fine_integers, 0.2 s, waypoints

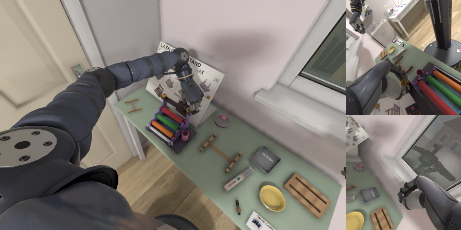R 469 -269 288, 33 8 -94, 91 25 33, 0, tips 17 44 123, 24 54 125, 6 50 125, -10 42 60, -22 40 54. L 538 235 163, 0 1 -100, 41 91 1, 18, tips 16 -31 124, 23 -63 125, 6 -65 125, -10 -41 57, -21 -40 52. Base. Head 33 51. Camera 114 42 704, 52 34 -78, 54 -84 0
46859,-26905,28807,17627,23042,3871,0,1670,4450,12294,2423,5389,12506,569,4958,12542,-972,4182,6012,-2152,4028,5443,53837,23540,16339,-6641,-30689,-171,1773,1605,-3106,12387,2335,-6289,12507,629,-6469,12522,-963,-4099,5712,-2136,-4022,5228,0,0,0,5751,8984

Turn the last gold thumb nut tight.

46842,-26947,28800,17627,23049,3886,53,1683,4617,12235,2301,5154,12418,626,4839,12454,-974,4184,6018,-2117,4020,5389,53868,23472,16461,-12803,-28586,-237,295,1594,-3994,12152,2265,-5952,12385,622,-5921,12286,-1015,-4149,5662,-2134,-4119,5151,-5,0,-3,5725,8987
